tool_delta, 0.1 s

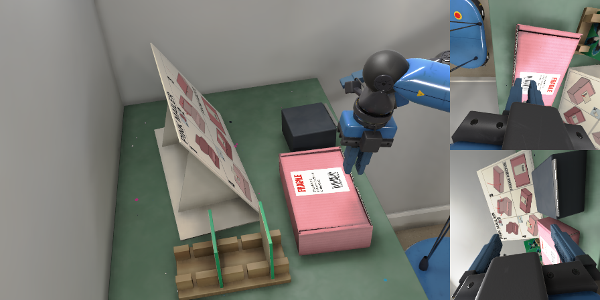R 228 660 943, -96 26 -6, 26 97 2, 94. L 194 673 734, -16 99 5, -99 -16 -2, 15. Base. Camera 815, -6 64 77, 100 10 0

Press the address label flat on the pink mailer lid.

R500500500500500500500 L538488472485495499540 B500500500
